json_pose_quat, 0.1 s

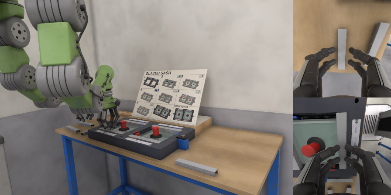R 420 81 66, 0 0 -100, -100 0 0, 11, tips 18 -12 146, 18 14 146, -18 13 146, -18 -13 146. L 494 406 47, 0 0 -100, -100 -1 0, 32, tips 18 24 147, 18 -24 147, -18 -24 147, -18 24 146. Base. Camera -189 -697 351, 75 64 -16, 64 -76 -7
{"right": {"position": [0.420, 0.081, 0.066], "rotation": [0.000, 0.709, -0.706, -0.001], "gripper": 0.011, "thumb": [0.018, -0.012, 0.146], "index": [0.018, 0.014, 0.146], "middle": [-0.018, 0.013, 0.146], "ring": [-0.018, -0.013, 0.146]}, "left": {"position": [0.494, 0.406, 0.047], "rotation": [0.001, -0.710, 0.704, 0.001], "gripper": 0.032, "thumb": [0.018, 0.024, 0.147], "index": [0.018, -0.024, 0.147], "middle": [-0.018, -0.024, 0.147], "ring": [-0.018, 0.024, 0.146]}, "base": [0.000, 0.000, 0.000]}

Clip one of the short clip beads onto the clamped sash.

{"right": {"position": [0.419, 0.080, 0.066], "rotation": [0.000, 0.709, -0.705, -0.001], "gripper": 0.004, "thumb": [0.018, -0.008, 0.146], "index": [0.018, 0.010, 0.146], "middle": [-0.018, 0.009, 0.146], "ring": [-0.018, -0.009, 0.146]}, "left": {"position": [0.493, 0.406, 0.047], "gripper": 0.031}}
